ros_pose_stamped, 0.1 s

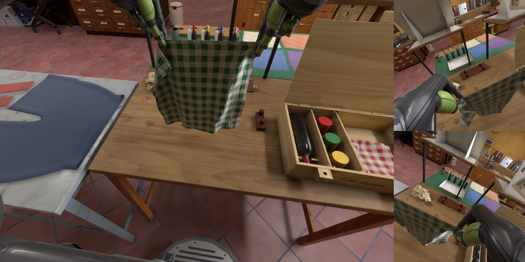R 506 -72 352, 0 24 -97, 100 -2 -1, 0, tips 14 40 124, 17 50 125, 7 45 63, -10 43 56, -22 42 51. L 508 152 356, 0 -31 -95, -100 0 0, 0, tips 17 -40 125, 17 -53 126, 6 -44 72, -10 -41 64, -22 -39 58. Base. Head 8 50. Camera 99 11 529, 63 9 -77, 14 -99 0
right_pose: {position: {x: 0.5063, y: -0.0724, z: 0.3521}, orientation: {x: -0.709, y: -0.695, z: -0.083, w: 0.085}}
right_gripper: {position: 0.0000}
right_thumb: {thumb_x: 0.0139, thumb_y: 0.0402, thumb_z: 0.1245}
right_index: {index_x: 0.0168, index_y: 0.0501, index_z: 0.1251}
right_middle: {middle_x: 0.0066, middle_y: 0.0451, middle_z: 0.0625}
right_ring: {ring_x: -0.0101, ring_y: 0.0434, ring_z: 0.0558}
right_little: {little_x: -0.0218, little_y: 0.0416, little_z: 0.0510}
left_pose: {position: {x: 0.5075, y: 0.1518, z: 0.3562}, orientation: {x: 0.698, y: -0.698, z: 0.112, w: 0.113}}
left_gripper: {position: 0.0000}
left_thumb: {thumb_x: 0.0167, thumb_y: -0.0402, thumb_z: 0.1254}
left_index: {index_x: 0.0170, index_y: -0.0532, index_z: 0.1262}
left_middle: {middle_x: 0.0064, middle_y: -0.0436, middle_z: 0.0716}
left_ring: {ring_x: -0.0096, ring_y: -0.0408, ring_z: 0.0637}
left_little: {little_x: -0.0215, little_y: -0.0395, little_z: 0.0580}
base: {forward: 0.0000, left: 0.0000, turn_left: 0.000}
head: {pan: 0.141, tilt: 0.873}

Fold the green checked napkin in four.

right_pose: {position: {x: 0.5066, y: -0.0740, z: 0.3522}, orientation: {x: -0.708, y: -0.696, z: -0.083, w: 0.085}}
right_thumb: {thumb_x: 0.0176, thumb_y: 0.0605, thumb_z: 0.1162}
right_index: {index_x: 0.0206, index_y: 0.0317, index_z: 0.1166}
right_middle: {middle_x: 0.0066, middle_y: 0.0448, middle_z: 0.0631}
right_ring: {ring_x: -0.0102, ring_y: 0.0437, ring_z: 0.0555}
right_little: {little_x: -0.0214, little_y: 0.0416, little_z: 0.0510}
left_pose: {position: {x: 0.5080, y: 0.1583, z: 0.3560}, orientation: {x: 0.698, y: -0.698, z: 0.111, w: 0.113}}
left_thumb: {thumb_x: 0.0148, thumb_y: -0.0466, thumb_z: 0.1238}
left_index: {index_x: 0.0175, index_y: -0.0473, index_z: 0.1244}
left_middle: {middle_x: 0.0064, middle_y: -0.0436, middle_z: 0.0717}
left_ring: {ring_x: -0.0096, ring_y: -0.0408, ring_z: 0.0632}
left_little: {little_x: -0.0212, little_y: -0.0395, little_z: 0.0577}
head: {pan: 0.142, tilt: 0.873}
